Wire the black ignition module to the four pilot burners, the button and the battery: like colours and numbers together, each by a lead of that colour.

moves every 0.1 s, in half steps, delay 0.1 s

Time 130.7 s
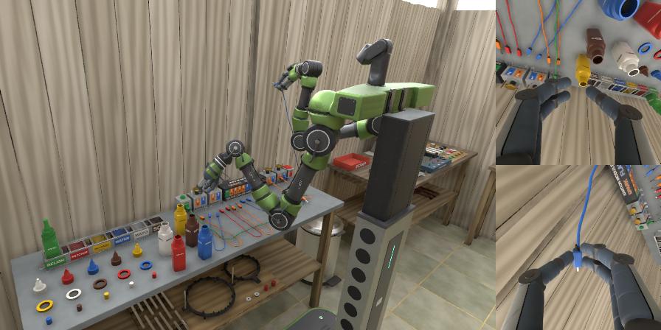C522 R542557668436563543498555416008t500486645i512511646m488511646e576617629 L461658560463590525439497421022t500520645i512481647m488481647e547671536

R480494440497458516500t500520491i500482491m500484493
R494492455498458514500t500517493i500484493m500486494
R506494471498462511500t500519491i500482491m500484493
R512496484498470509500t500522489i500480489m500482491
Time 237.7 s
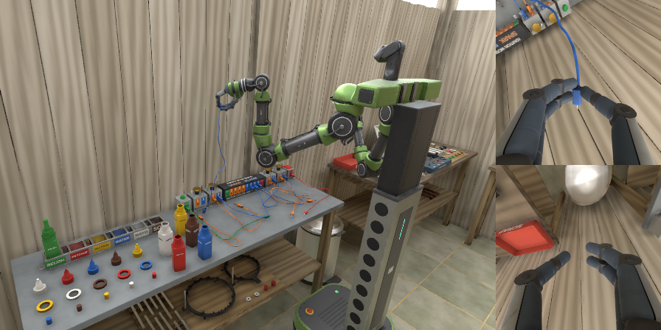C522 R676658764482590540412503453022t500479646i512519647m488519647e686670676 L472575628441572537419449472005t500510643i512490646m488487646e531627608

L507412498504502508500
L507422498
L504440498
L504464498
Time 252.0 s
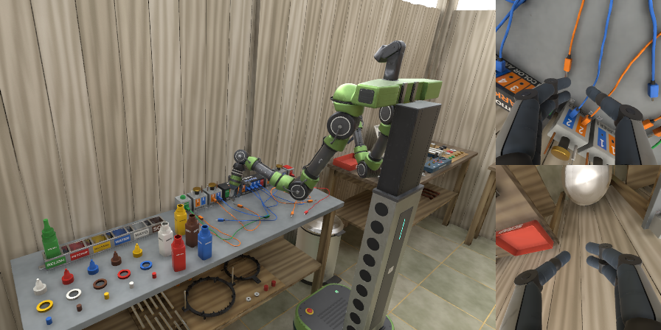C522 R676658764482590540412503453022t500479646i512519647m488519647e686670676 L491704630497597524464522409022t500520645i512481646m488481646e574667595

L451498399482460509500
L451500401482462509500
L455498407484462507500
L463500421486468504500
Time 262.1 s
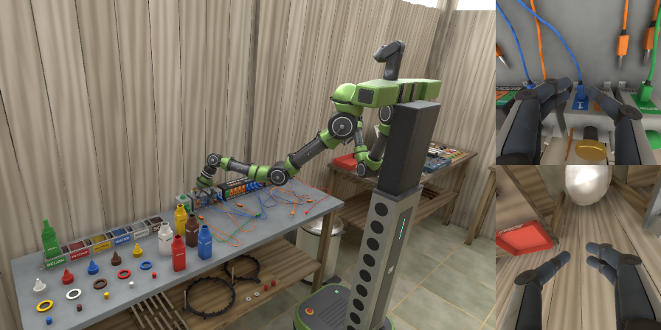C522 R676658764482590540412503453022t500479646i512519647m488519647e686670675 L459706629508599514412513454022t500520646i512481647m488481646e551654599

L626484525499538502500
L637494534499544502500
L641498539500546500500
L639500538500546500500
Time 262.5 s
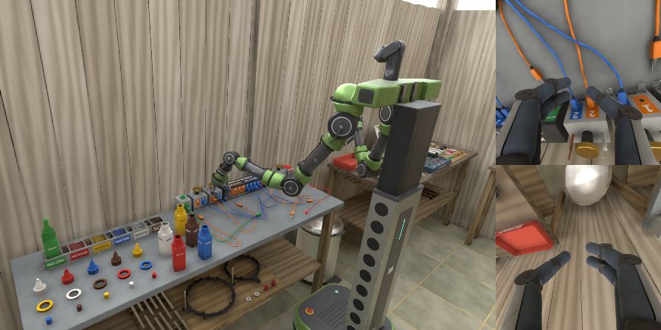C522 R676658764482590540412503454022t500479646i512519647m488519647e686670676 L484704635509599511403512480022t500520646i512481647m488481646e570665596

L639500538500544500500
L639500538500544500500
L638500537500544503500
L638500537502546501500
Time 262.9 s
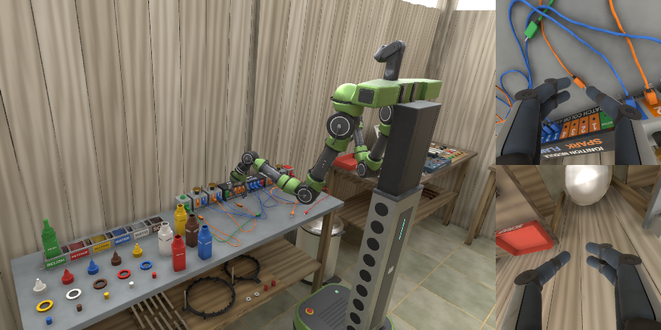C522 R676658764482590540412503454022t500479646i512519647m488519647e686670676 L509704642510599508401510507022t500520646i512481647m488481646e587672591

L638500537502546501500
L638500537500546500500
L638500537500544500500
L638500537500544500500
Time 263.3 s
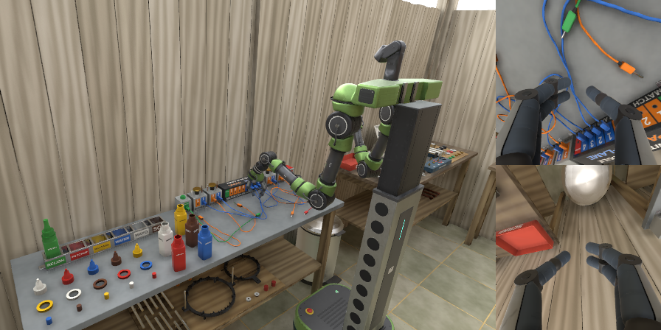C522 R676658764482590540412503454022t500479646i512519647m488519647e686670676 L530704648511599505405509530022t500520646i512481647m488481646e601674584

L636500538502544501500
L636500538502544501500
L638500537503544500500
L638500537503544500500
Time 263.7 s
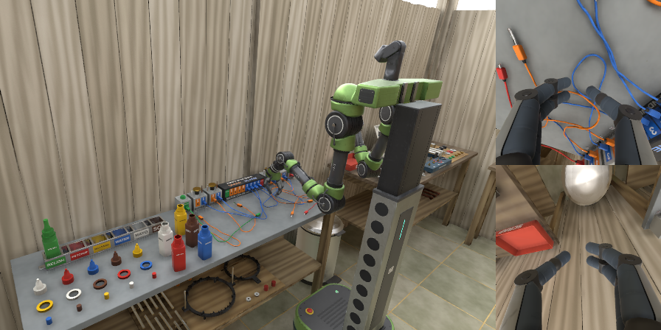C522 R676658764482590540412503453022t500479646i512519647m488519647e686670676 L554704655510599502417507555022t500520646i512481647m488481646e609675576

L638502537503544500500
L638502537503544500500
L636500538503544500500
L636500538501544498500
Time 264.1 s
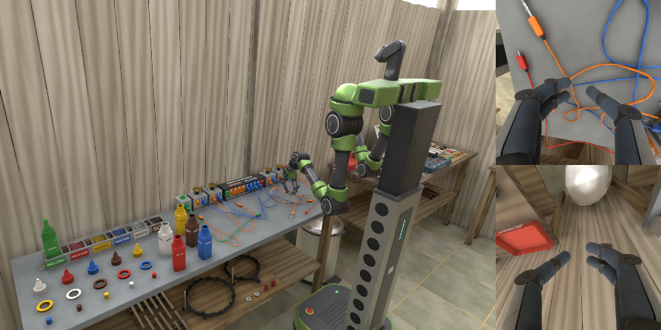C522 R676658764482590540412503453022t500479646i512519647m488519647e686670676 L578704661510600500434506575022t500520646i512481647m488481646e610674570

L632500537501544498500
L617500533501538498500
L597500527503530500500
L567500519501520498500
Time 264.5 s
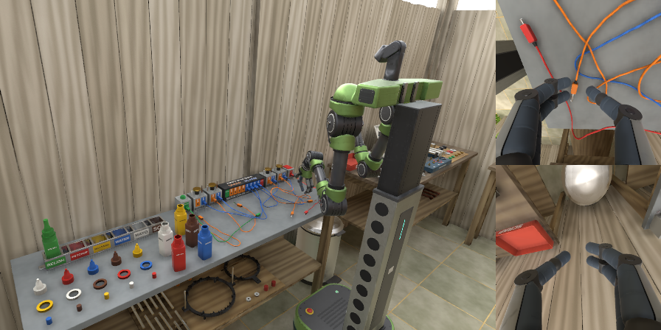C522 R676658764482590540412503453022t500479646i512519647m488519647e686670676 L599704667509600499454506588022t500520646i512481647m488481646e608674570

L541500510501512498500
L517500504501506498500
hold
L501498498
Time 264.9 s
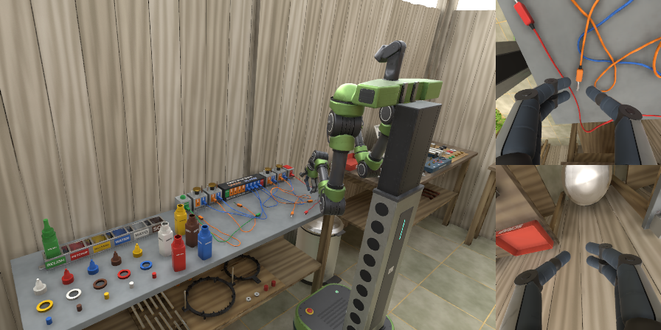C522 R676658764482590540412503453022t500479646i512519647m488519647e686670676 L604705669509600499459505591022t500520646i512481647m488481646e607674571

hold
hold
L500516497
L501534496501502498500
L499552494
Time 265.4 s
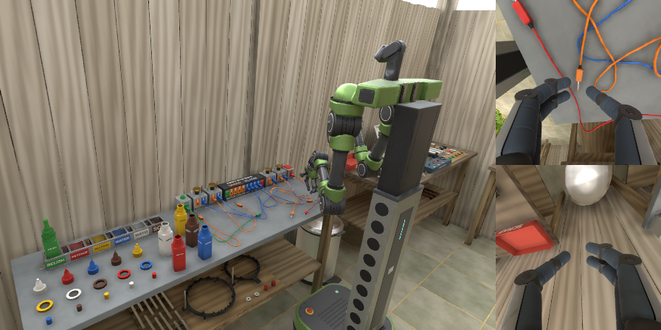C522 R676658764482590540412503453022t500479646i512519647m488519647e686670676 L604707669510600499459505591022t500520646i512481647m488481646e607674570

L499560494
L499558494
L501554496
L500544497
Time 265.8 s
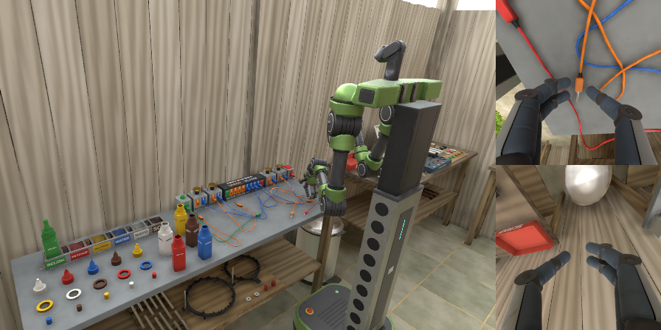C522 R676658764482590540412503453022t500479646i512519647m488519647e686670676 L604717668510599499460505591022t500520646i512481647m488481646e607674567

L500536497
L500522497
hold
hold
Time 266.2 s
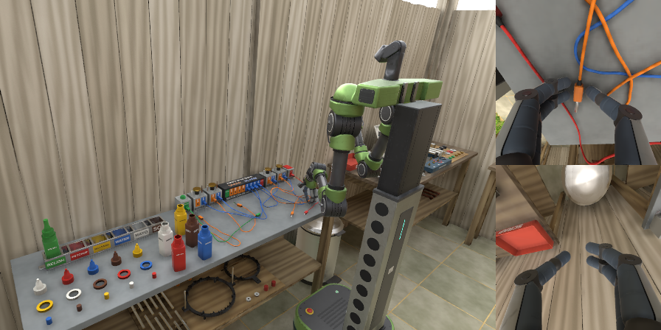C522 R676658764482590540412503453022t500479646i512519647m488519647e686670676 L604721668510599499460505591021t500519645i512481647m488481646e607674566

hold
Lt500496500i500505500m500504500
hold
Li500505500m500504500
L501504496t500496500i500505500m500505500
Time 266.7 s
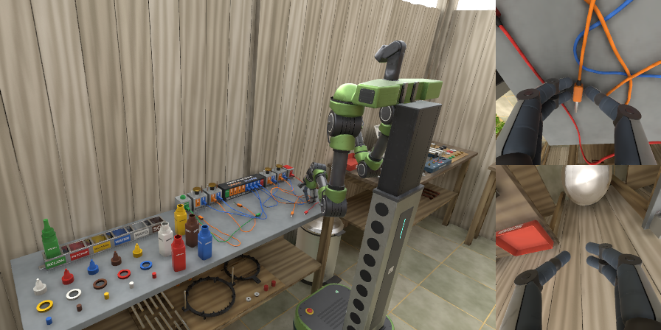C522 R676658764482590540412503453022t500479646i512519647m488519647e686670676 L604721668510600500460504591016t500517645i512485647m488484646e607674566

Lt500496500i500505500
Li500505500m500505500
Lt500501500i500503500m500501500
Lt500491496i500508497m500507497
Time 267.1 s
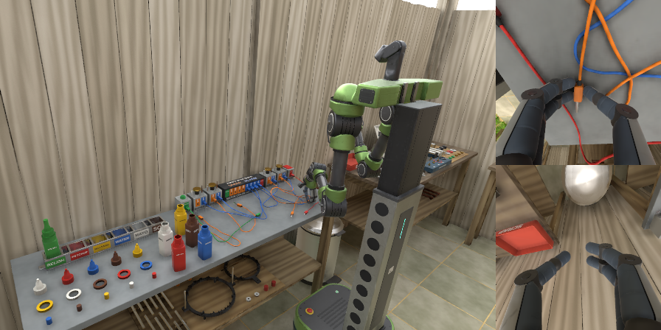C522 R676658764482590540412503453022t500479646i512519647m488519647e686670676 L604721668510599500460504591011t500515645i512487647m488487647e607674567

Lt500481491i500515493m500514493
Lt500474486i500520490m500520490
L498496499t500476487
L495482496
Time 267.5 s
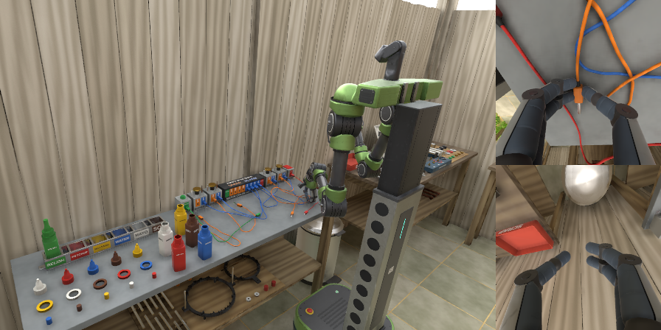C522 R676658764482590540412503453022t500479646i512519647m488519647e686670676 L604722668510599499460505591006t500512643i512489646m488488646e607674567

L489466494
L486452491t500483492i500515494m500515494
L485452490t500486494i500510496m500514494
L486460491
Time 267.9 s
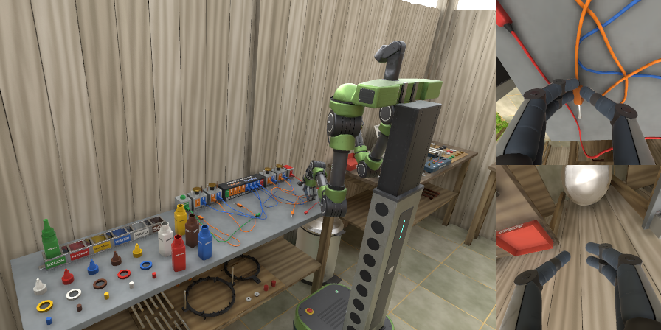C522 R676658764482590540412503453022t500479646i512519647m488519647e686670676 L602716667510599499460505591004t500511643i512492645m488487647e608674566

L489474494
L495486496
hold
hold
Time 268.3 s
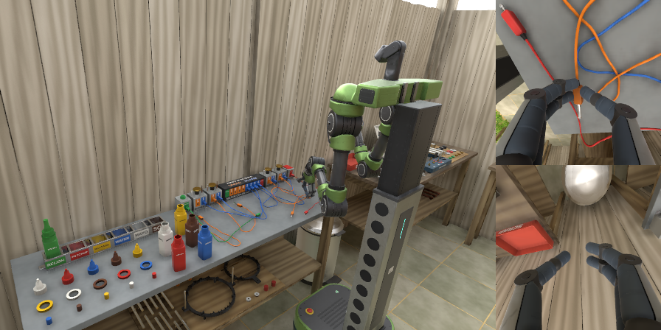C522 R676658764482590540412503453022t500479646i512519647m488519647e686670676 L601712667510599499460505591004t500511643i512492645m488487647e608674567

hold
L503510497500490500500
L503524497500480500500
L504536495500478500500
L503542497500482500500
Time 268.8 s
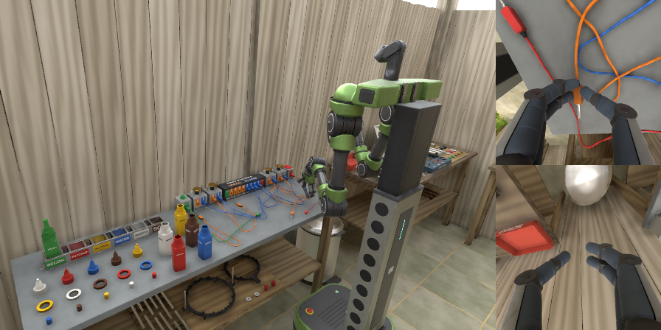C522 R676658764482590540412503453022t500479646i512519647m488519647e686670676 L601715667510599500452505588004t500511643i512492645m488487647e608674566

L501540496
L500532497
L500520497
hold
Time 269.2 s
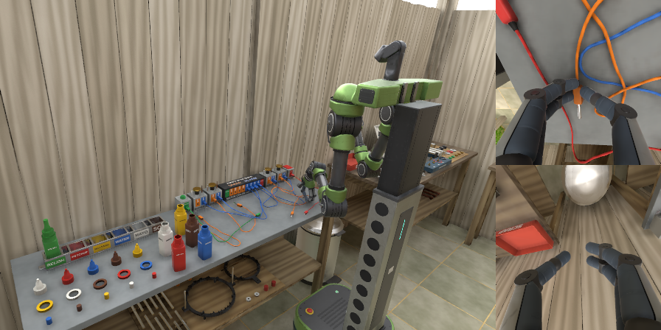C522 R676658764482590540412503453022t500479646i512519647m488519647e686670676 L601721666510599500448505585004t500511643i512492645m488487647e608674565

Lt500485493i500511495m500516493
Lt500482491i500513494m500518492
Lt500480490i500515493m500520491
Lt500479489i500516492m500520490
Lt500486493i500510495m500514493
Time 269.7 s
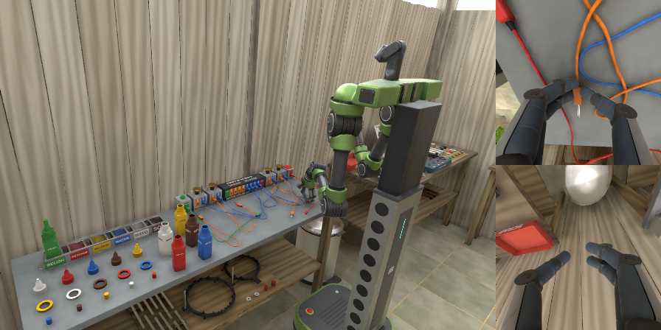C522 R676658764482590540412503453022t500479646i512519647m488519647e686670676 L601721666510599500448505585004t500511643i512492645m488487646e608674566

Lt500499500i500498500m500503498
Lt500508502i500490502m500495500
Lt500510502i500488502m500494500
Lt500509502i500488503m500493501
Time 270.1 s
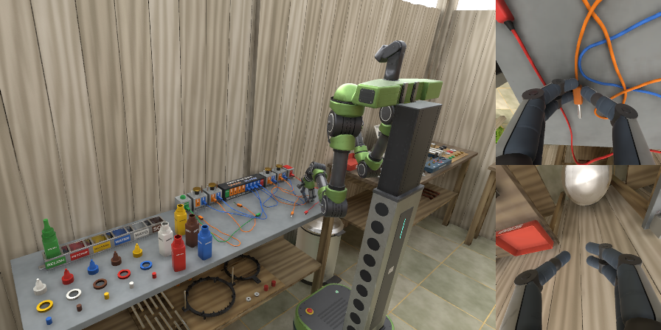C522 R676658764482590540412503453022t500479646i512519647m488519647e686670676 L601721667510599500448505585011t500515644i512488645m488485646e608674565

Lt500505501i500495501m500496500
Lt500503501m500499500
L501496498t500502501i500501500
L501480498
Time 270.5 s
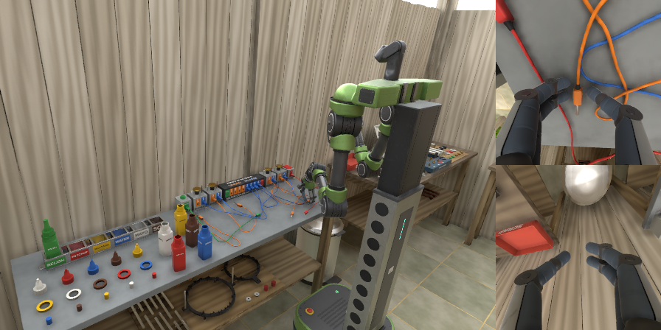C522 R676658764482590540412503453022t500479646i512519647m488519647e686670676 L601721666510599500448505585023t500520645i512480647m488480646e608674565

L501456498
L500434497t500499500
L500424497
L500430497
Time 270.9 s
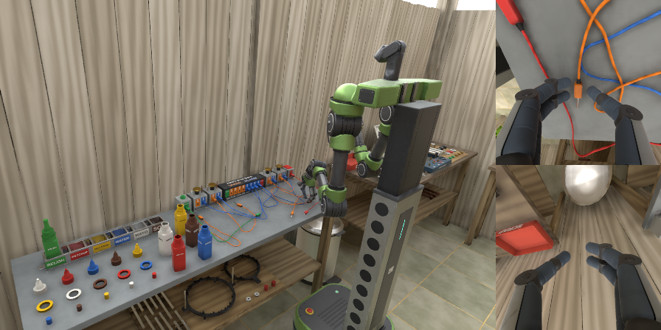C522 R676658764482590540412503453022t500479646i512519647m488519647e686670676 L601712666510599500448505585023t500521646i512481647m488481646e608674567

L501444498
L501466498
hold
hold
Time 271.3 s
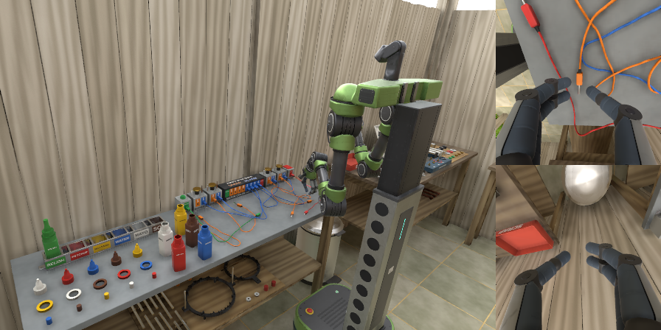C522 R676658764482590540412503453022t500479646i512519647m488519647e686670676 L601705666510599500448505585022t500520646i512481647m488481646e607674569

L500498497
hold
L500502497
L503516500500496500500
L507532501500492500500
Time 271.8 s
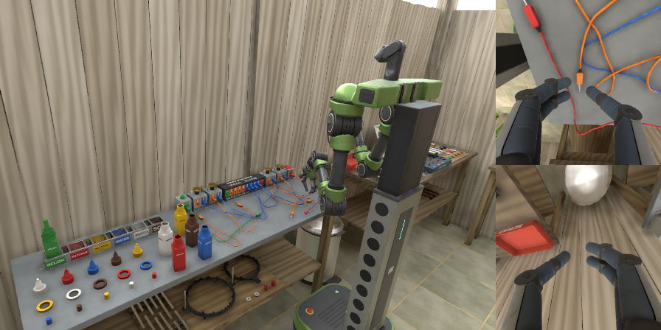C522 R676658764482590540412503453022t500479646i512519647m488519647e686670676 L601705666510599500448505585022t500520646i512481647m488481646e607674569

L512548502500490500500
L510558500500492500500
L507560501500494500500
L504556498
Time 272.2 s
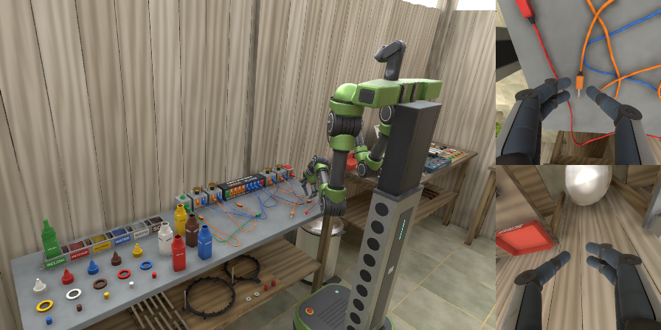C522 R676658764482590540412503453022t500479646i512519647m488519647e686670676 L603715667510599500444506582022t500520646i512481647m488481646e607674567

L501546498
L500536497
L501520498
hold
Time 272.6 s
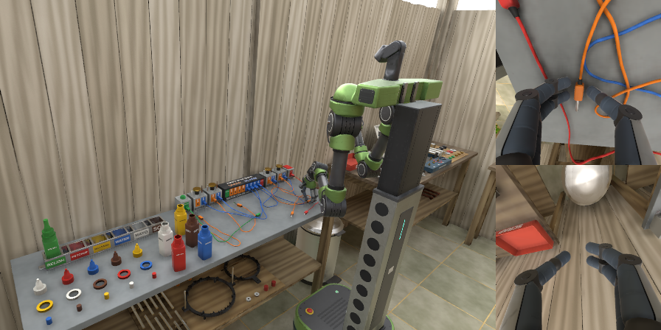C522 R676658764482590540412503453022t500479646i512519647m488519647e686670676 L603721667510599501443505582022t500520645i512481647m488481646e607674566

hold
L499504494500500500500
L498504493
hold
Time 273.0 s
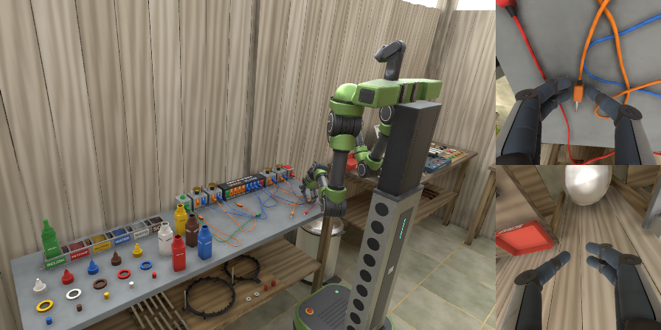C522 R676658764482590540412503453022t500479646i512519647m488519647e686670676 L603721667510599501443505582022t500520645i512481647m488481646e607674566

hold
hold
Lt500497500i500505500m500504500
Lt500496500
Lt500496500i500506500m500504500
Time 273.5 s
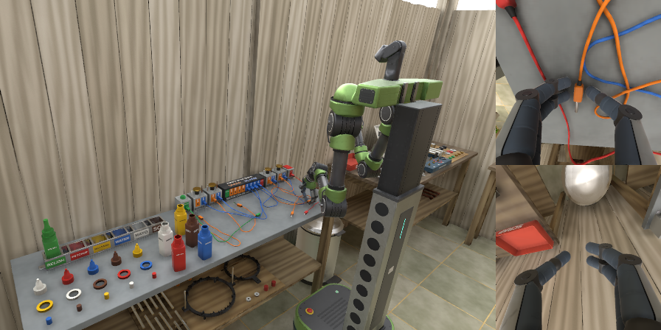C522 R676658764482590540412503453022t500479646i512519647m488519647e686670676 L603721667510599501443505582019t500519645i512483647m488482646e607674566

L499504494t500496500i500506500m500504500
Lt500496500i500506500m500504500
Lt500496500i500506499m500504500
Lt500501500i500503499m500502500
